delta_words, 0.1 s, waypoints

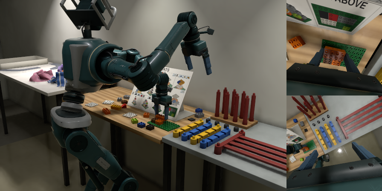R 230 220 1153, 30 94 16, 47 0 -88, 110. L 98 544 1476, 0 100 0, 67 0 -74, 62. Base. Camera 584, 0 28 96, 100 1 0

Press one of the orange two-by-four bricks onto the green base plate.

R right 0 tipaway 0 L right 0 close 9 B500501500
